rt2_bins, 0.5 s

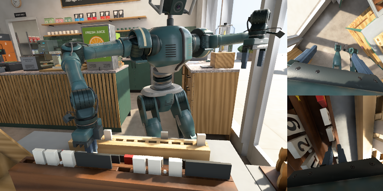R 357 -535 62, 1 0 -100, -83 56 -1, 15. L 374 238 307, 0 0 -100, 0 -100 0, 110. Base. Camera 839 -545 414, -87 38 -30, 42 91 -5

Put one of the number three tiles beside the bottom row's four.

0 127 128 141 128 128 128 195 128 128 128 128 128 128 0 128 128 128
